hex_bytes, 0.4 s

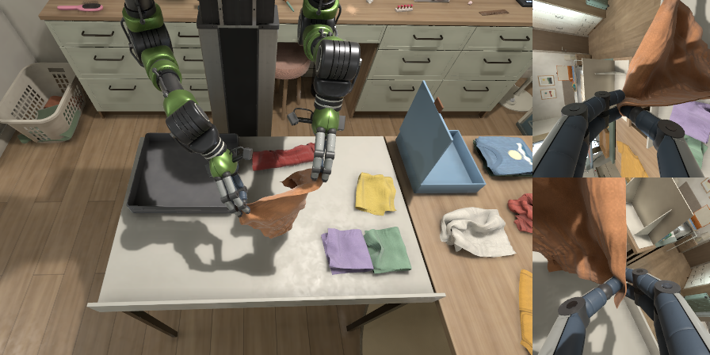R -36 652 344, 42 51 -75, -34 -68 -65, 0, tips 0 -6 146, 12 4 147, -12 6 148. L 134 542 372, -10 50 -86, 5 87 49, 0, tips 0 5 145, 12 -4 147, -12 -4 147. Base. Camera 868, 3 83 55, 100 -3 0

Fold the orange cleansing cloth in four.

89681A68671E686641FFF8008008008008008008008008007888E77967F67777B5FFF800800800800800800800800800800800800
